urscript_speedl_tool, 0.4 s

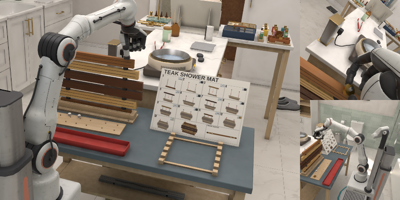R -66 544 1668, 1 100 -1, 26 0 96, 5, tips 13 47 155, 35 83 156, 9 64 98, -14 59 88, -31 58 79. Base. Camera 856, 3 41 91, 100 -7 0

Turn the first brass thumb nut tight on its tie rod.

speedl(in_tool([0.000, 0.000, 0.000, 0.00, 0.00, 0.00]), a=5)
rq_move(255)
set_thumb([0.018, -0.003, 0.000])
set_index([-0.012, 0.004, 0.003])
set_middle([0.000, 0.000, 0.000])
set_ring([0.000, 0.000, 0.000])
set_little([0.000, 0.000, 0.000])
set_base([0.000, 0.000, 0.000])
